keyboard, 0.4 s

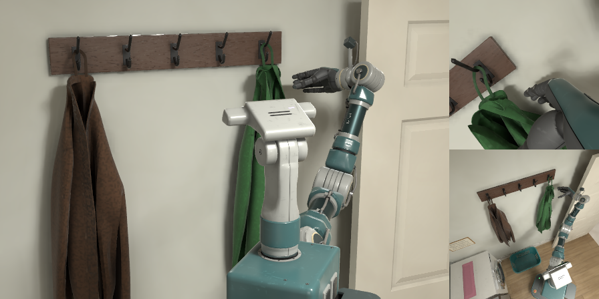R 210 232 1763, -96 25 13, 12 -6 99, 96, tips 15 -13 123, 21 104 125, 4 107 125, -13 107 122, -28 102 104. Camera 1942, 0 24 97, 100 1 0

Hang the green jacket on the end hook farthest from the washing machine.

> d23 f20 s60
